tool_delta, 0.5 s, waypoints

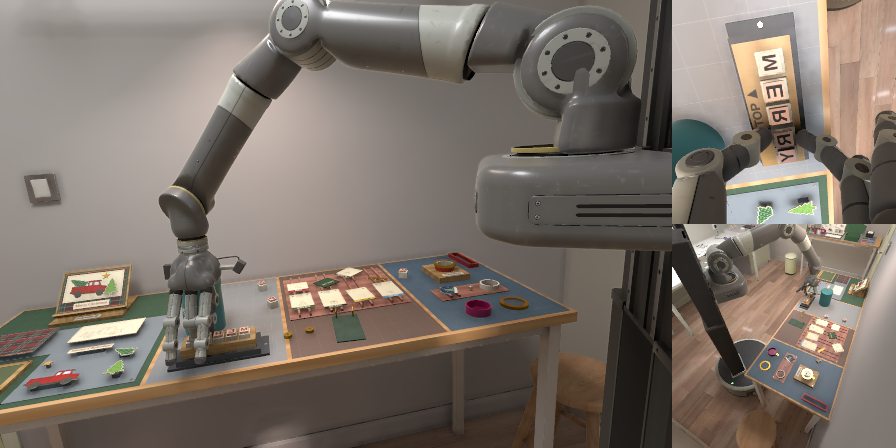R -307 370 726, -1 100 -4, 0 -4 -100, 27, tips 0 -26 176, 30 107 171, 0 24 178, -30 95 176. Base. Camera 433, -1 21 98, 100 7 0

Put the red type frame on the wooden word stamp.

R501499491500500500509t500495500i500506496m500504500r500514492 B500500500
